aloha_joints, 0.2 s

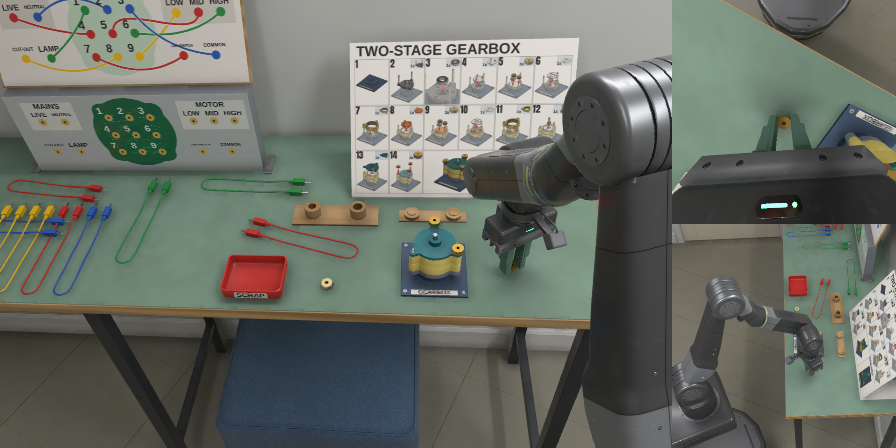R joints 3 35 95 0 51 -10, 507 -86 25, 0 0 -100, -13 99 0, 19. Torso joints 405. Base. Camera -88 352 861, 68 -15 -71, -29 -95 -8
[0.046, 0.608, 1.653, 0.000, 0.884, -0.178, 0.17, 0.405, 0.000, 0.000, 0.000]

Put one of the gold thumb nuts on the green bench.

[0.048, 0.625, 1.658, 0.002, 0.863, 0.142, 0.31, 0.405, 0.000, 0.000, 0.000]
